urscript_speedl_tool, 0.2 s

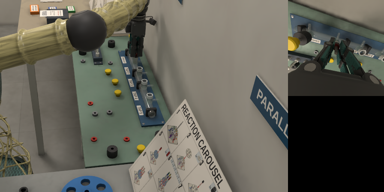R 16 777 1427, 0 100 0, 20 0 -98, 16. Camera 881, 4 58 82, 100 -7 0

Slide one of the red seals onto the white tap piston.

speedl(in_tool([-0.003, 0.000, 0.024, 0.00, 0.00, 0.00]), a=5)
rq_move(229)
